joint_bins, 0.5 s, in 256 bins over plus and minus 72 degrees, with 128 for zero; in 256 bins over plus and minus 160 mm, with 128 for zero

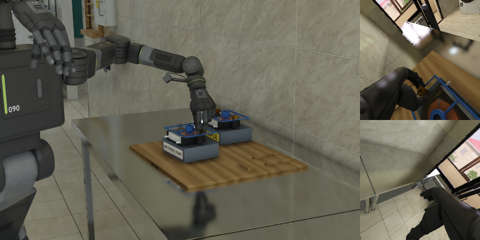R joints 113 42 -66 97 -99 105 -129, 462 -198 451, 0 0 -100, 100 0 0, 96, tips 15 -12 123, 21 106 124, 4 106 125, -13 107 122, -28 104 102. L joints 80 114 -92 98 125 -57 -63, 254 565 122, 0 1 -100, -83 56 0, 21, tips 15 -28 125, 24 -62 125, 7 -64 126, -10 -43 56, -22 -42 51. Torso joints 360. Camera 1436 -937 616, -63 74 -23, 77 64 -2

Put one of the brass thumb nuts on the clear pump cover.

128 128 128 128 128 128 128 255 128 128 128 128 128 128 128 128 128 128 128 128 128 128 128 94 140 142 156 81 174 230 81 128 131 128 128 122 128 128 123 128 128 131 132 128 129 133 128
